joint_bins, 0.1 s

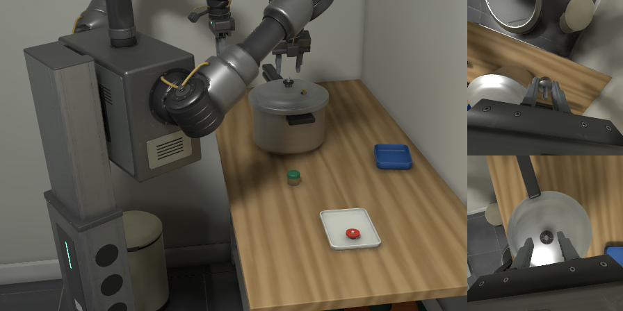R joints 120 1 -114 80 -52 26 -62, 598 40 1064, 17 29 -94, 86 -51 0, 48. L joints 132 29 -119 110 -72 32 143, 490 233 1084, 0 -1 -100, 40 92 -1, 25. Torso joints 698. Base. Camera -587 -1302 1702, 52 72 -46, 80 -60 -4

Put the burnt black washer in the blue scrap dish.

128 128 128 128 128 128 128 112 128 128 128 128 128 128 128 0 128 128 128 128
